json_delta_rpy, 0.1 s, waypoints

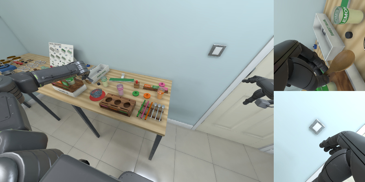R 545 -324 334, 53 1 -85, 85 -1 53, 81, tips 13 -10 103, 18 89 104, 3 90 105, -11 90 102, -24 88 86. L 537 589 205, -11 64 -76, -98 -18 0, 3, tips 13 -29 105, 20 -45 105, 6 -45 105, -8 -36 47, -18 -35 43. Base. Head 19 43. Camera 128 20 601, 69 24 -68, 33 -95 0

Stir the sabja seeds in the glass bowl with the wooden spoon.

{"right": {"position": {"x": 2.2, "y": 2.7, "z": -0.4}, "rotation": {"roll": -0.4, "pitch": 0.5, "yaw": -0.1}, "thumb": {"thumb_x": 0.0, "thumb_y": 0.1, "thumb_z": 0.0}, "index": {"index_x": 0.0, "index_y": -0.1, "index_z": 0.0}, "middle": {"middle_x": 0.0, "middle_y": -0.1, "middle_z": 0.0}, "ring": {"ring_x": 0.0, "ring_y": -0.1, "ring_z": 0.0}}, "left": {"position": {"x": 1.9, "y": 2.4, "z": -2.6}, "rotation": {"roll": -0.5, "pitch": -0.3, "yaw": -0.2}, "grip": 0.00, "thumb": {"thumb_x": 2.4, "thumb_y": -17.0, "thumb_z": -6.0}, "index": {"index_x": -2.4, "index_y": 6.8, "index_z": -3.0}, "middle": {"middle_x": -1.2, "middle_y": 8.1, "middle_z": -4.1}, "ring": {"ring_x": -0.2, "ring_y": 0.6, "ring_z": 0.7}, "little": {"little_x": 0.3, "little_y": 0.0, "little_z": 0.0}}, "base": {"forward": -1.1, "left": -2.0, "turn_left": -0.3}, "head": {"pan": -0.6, "tilt": -0.3}}
